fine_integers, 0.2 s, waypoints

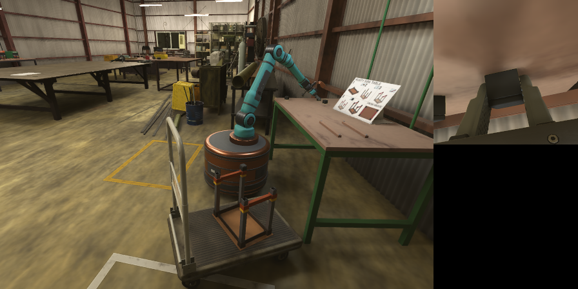R 835 396 739, 74 -9 -67, 11 99 0, 33. Base. Camera -163 -1858 1214, -1 91 -40, 100 1 1
83490,39619,73884,1309,23001,-630,3335,0,0,0

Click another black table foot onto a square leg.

83570,39694,74506,1313,23001,-628,0,2,3,2
